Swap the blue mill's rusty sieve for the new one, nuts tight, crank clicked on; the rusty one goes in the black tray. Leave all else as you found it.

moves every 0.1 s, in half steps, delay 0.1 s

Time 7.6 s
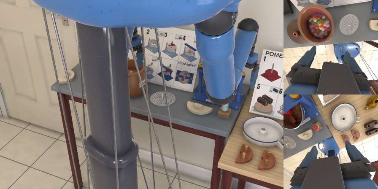C534 R596714586500600500573500432094e561680515 L482719642501600506573503432094e466688561

B532555481
B531552482
B529548483
B526545484
B523541486
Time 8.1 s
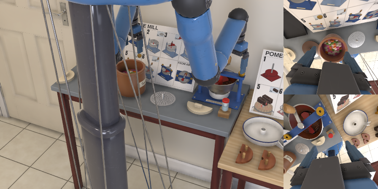C534 R592714611500600500568500427094e553679543 L483719674502600506568503427094e461688596

B521536487
B519532489
B516527491
B512521492
B509515494
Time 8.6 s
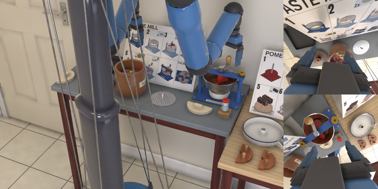C534 R591714627500600500565500424094e548679562 L485720695502600505565503424094e459688618

B506510497
B503505499
hold
hold
hold
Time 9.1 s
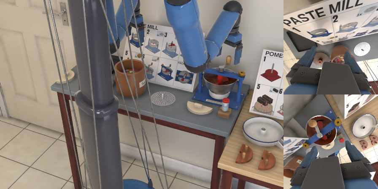C534 R591714629500600500564500423094e547679567 L485719698502600506564503423094e459688624

hold
hold
R496498508500494500460
R494496515502488499460
R489492525502480499460
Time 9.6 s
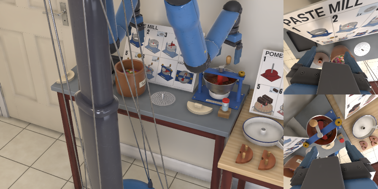C534 R590714630500600500566500425094e547679567 L485719698502600506564503423094e459688624

R484488533500472500500
R484486539500468500461
R484488539500468500500
R487492530500476500500
R491494518500484500500
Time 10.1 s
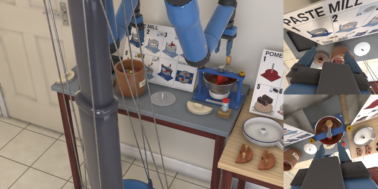C534 R586711640500600501584500445044e548677573 L485719698502600506564503423094e459688624

hold
hold
R499500498
hold
hold
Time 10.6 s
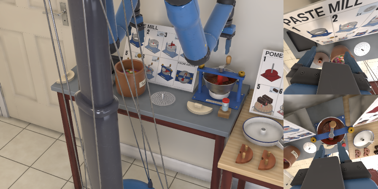C534 R586710641500600501586500449044e548676574 L485719698502600506564503423094e459688624

R503508501498504501500
R504520501498510501500
R507534502500520500500
R510546503500526500500
R508548504500524500500
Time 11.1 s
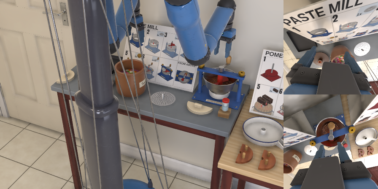C534 R586715642500600500582500442044e548676574 L485719698502600506564503423094e459688624

R505546502500518500500
R503558501500510500500
R500568500
R500556500
R500536500
